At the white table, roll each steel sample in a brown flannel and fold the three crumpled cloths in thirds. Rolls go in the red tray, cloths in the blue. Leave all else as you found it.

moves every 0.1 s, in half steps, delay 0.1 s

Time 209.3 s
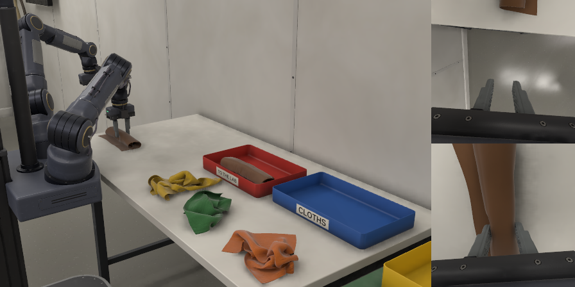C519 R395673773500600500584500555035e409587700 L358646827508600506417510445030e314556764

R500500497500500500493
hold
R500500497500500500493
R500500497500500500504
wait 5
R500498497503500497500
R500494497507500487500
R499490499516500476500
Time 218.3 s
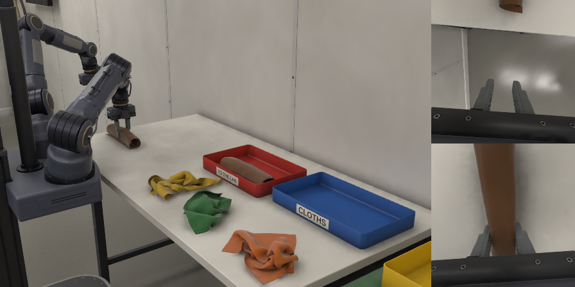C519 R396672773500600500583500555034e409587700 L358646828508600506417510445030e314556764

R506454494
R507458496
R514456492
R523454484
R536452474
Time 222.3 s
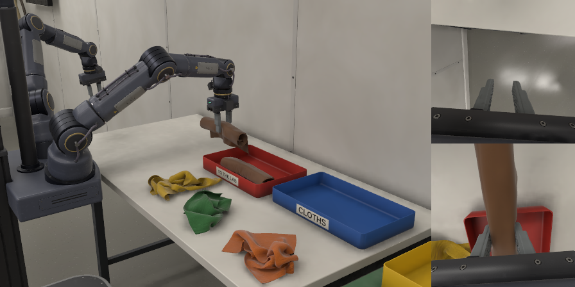C519 R503647705500600500583500555034e452574646 L358646827508600506417510445030e314556764

hold
B500498500
B500489500
B500475500
L502494493500500500500 B500460500
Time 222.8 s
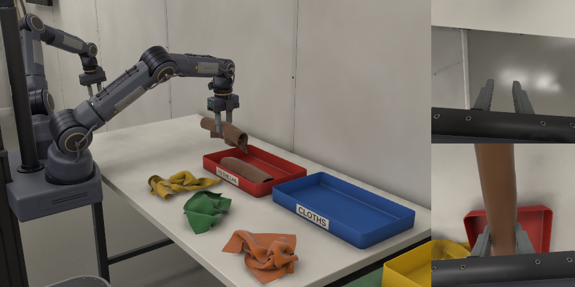C519 R504647703500600500583500555034e453574645 L359646826508600506417510445030e315556762

B500448500
B500443500
B501443501
B501448501
B500457500
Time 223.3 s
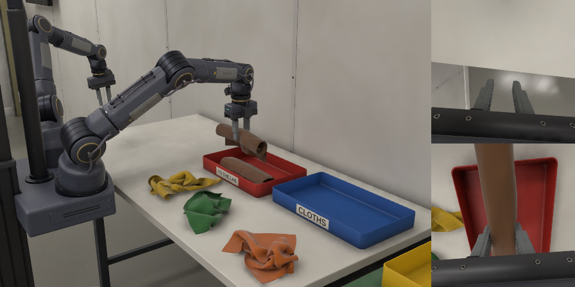C519 R520647680500600500583500555034e467574623 L375646802508600506417510445030e329556741

B500472499
B500486500
hold
hold
hold
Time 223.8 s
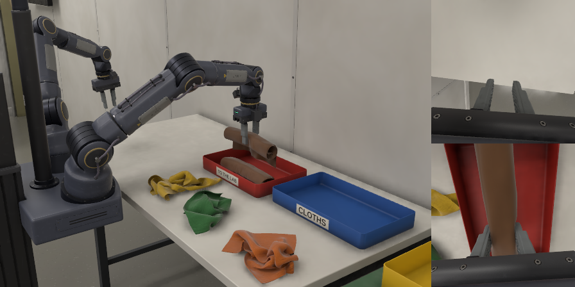C519 R525647671500600500583500556034e474574613 L380646794508600506417510445030e336556730

hold
hold
hold
hold
hold
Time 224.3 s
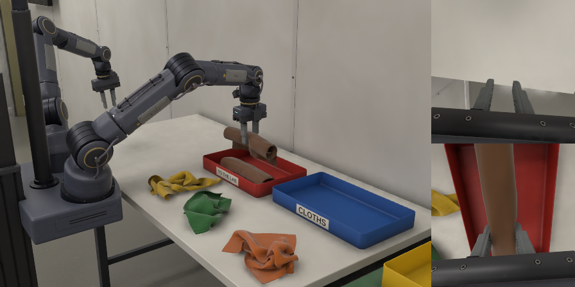C519 R525647671500600500583500555034e474574613 L380646794508600506417510445030e336556730

hold
hold
hold
hold
hold
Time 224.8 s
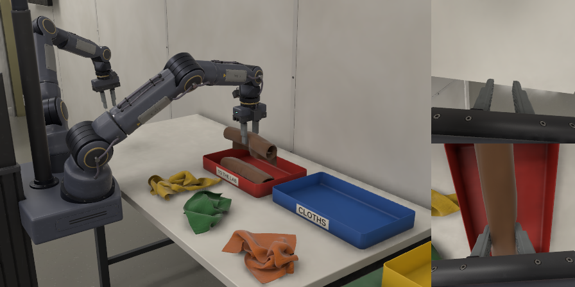C519 R525647671500600500583500555034e474574613 L380646794508600506417510445030e336556730

hold
hold
hold
hold
hold
hold
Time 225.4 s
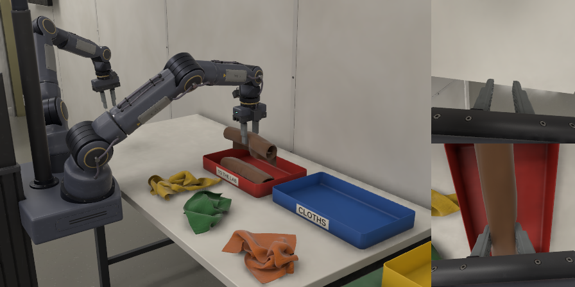C519 R525647671500600500583500555034e474574613 L380646794508600506417510445030e336556730

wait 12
R504514499
R511530500
R514538500
R513532502
R510530502
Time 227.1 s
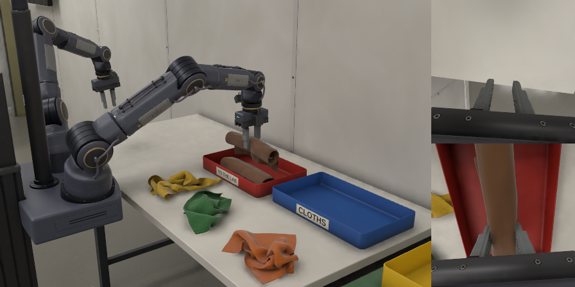C519 R527653672500600500583500555034e476577614 L380646794508600506417510445030e336556730

R510528502
R508526503
R507522502
R507522502
R508520503
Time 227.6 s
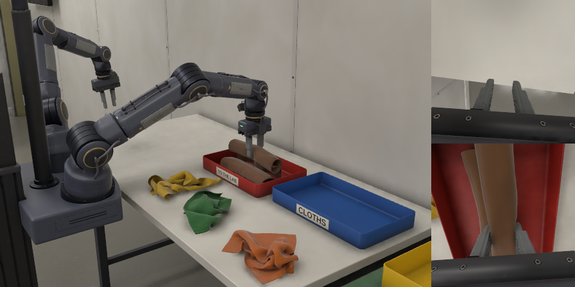C519 R530661673500600500583500556034e478582616 L380646794508600506417510445030e336556730

R511518506
R513518507
R517518509
R518518510
R518518510
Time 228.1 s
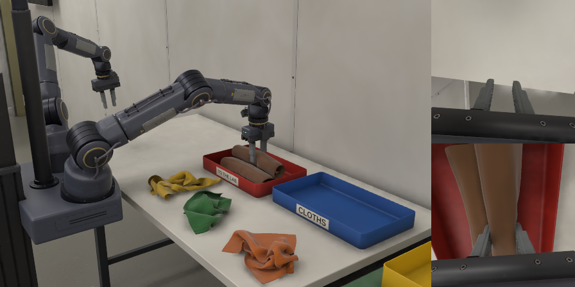C519 R533666675500600500583500555034e480588620 L380646794508600506417510445030e336556730

R517518512
R515518510
R513518507
R508516503
R504512502
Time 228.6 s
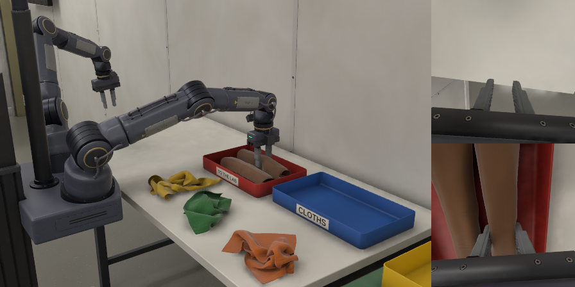C519 R538672678500600500583500555034e481597626 L380646794508600506417510445030e336556730

R501508499
R499506499
hold
R499500499
hold
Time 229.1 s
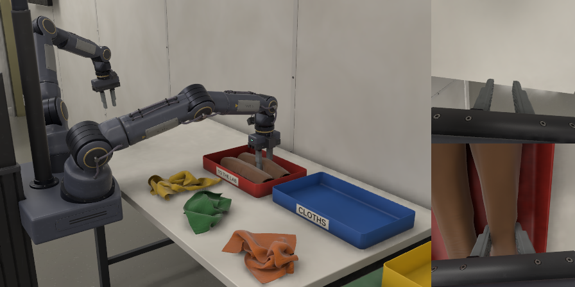C519 R539675679500600500583500555034e481599627 L380646794508600506417510445030e336556730

hold
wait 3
R499502499500500500518
hold
hold
hold
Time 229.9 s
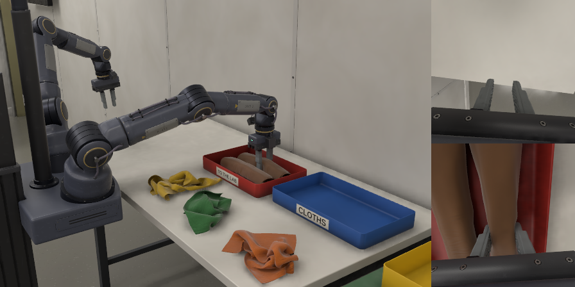C519 R539675679500600500583500555038e481600627 L380646794508600506417510445030e336556730

hold
hold
hold
hold
R499492496
R499484496
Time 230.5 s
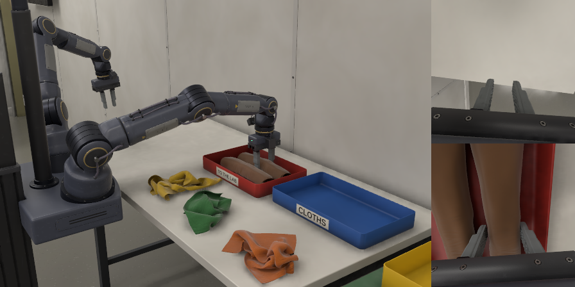C519 R539675679500600500583500555052e481600627 L380646794508600506417510445030e336556730

R496470496
R494454497
R494436494
R494422494
R494434494
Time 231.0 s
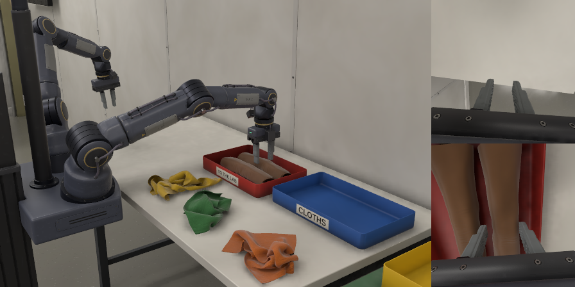C519 R538666678500600500583500555052e480595626 L380646794508600506417510445030e336556730

R494464497
R497490497
hold
hold
hold
hold
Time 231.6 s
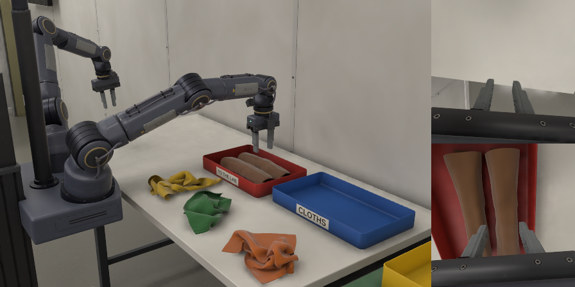C519 R537657678500600500583500555052e479591625 L380646794508600506417510445030e336556730

hold
R499500499
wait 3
R482476476501514499500
R464454454501526499500
R456440442503532497500
R455444444503532497500
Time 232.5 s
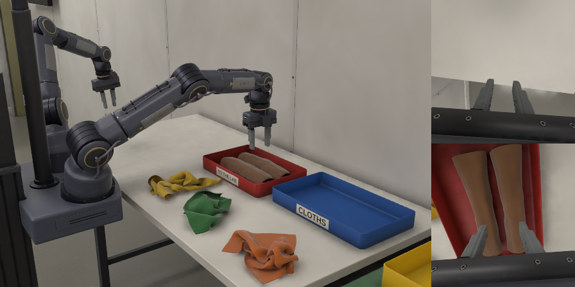C519 R533651672501600501589499545052e478582619 L380646794508600506417510445030e336556730

R459448445503532497500
R460448447503532500500
R460452447503532500500
R460454447503532500500
R460456447504532499500
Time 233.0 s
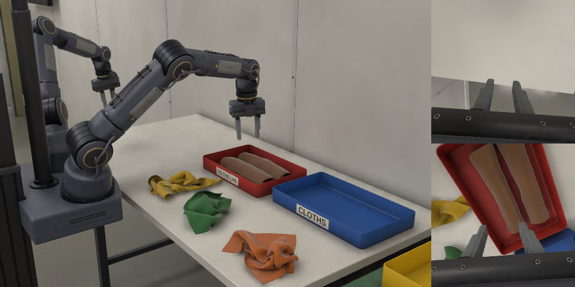C519 R522638659504600503598496517052e468563603 L380646794508600506417510445030e336556730

R462458448504534499500
R462458448504534499500
R463460450506532500500
R464462448506532500500
R464462448506534500500
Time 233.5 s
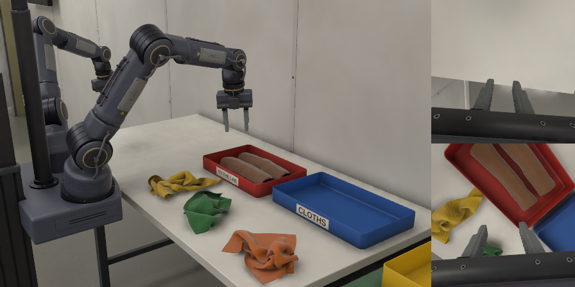C519 R512628646506600506599495487052e455551590 L380646794508600506417510445030e336556730

R463462450506534500500
R463462450506532500500
R464466451506532500500
R467466451504532499500
R466466450504534499500
